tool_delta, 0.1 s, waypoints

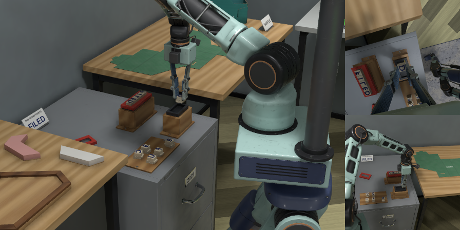R 28 850 1814, 1 100 0, 89 -1 -46, 21. Base. Camera 1694, 0 46 89, 100 0 0

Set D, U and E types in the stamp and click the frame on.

R499498518500500500496 B501500500
